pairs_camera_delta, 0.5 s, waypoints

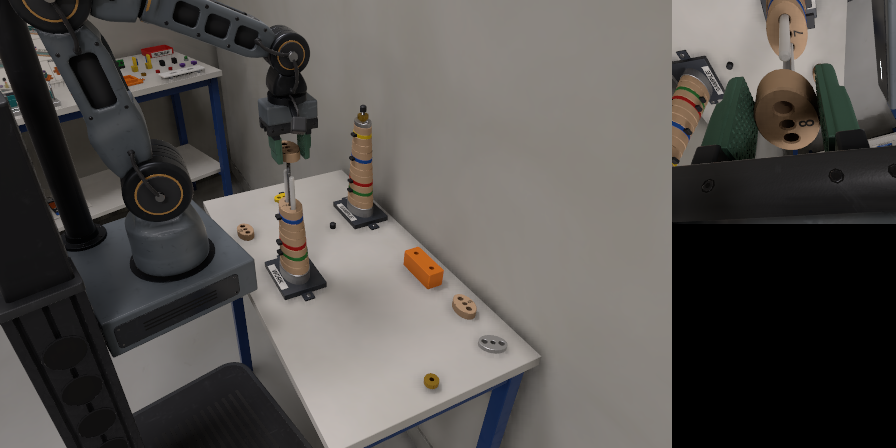R -87 -136 926, 0 83 56, -90 24 -36, 43. Base. Camera 723, 0 -83 -56

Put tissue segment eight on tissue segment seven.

position x=-1 y=+16 z=+10 rotation rx=-0.3 ry=+0.5 rz=+0.1 grip=-1
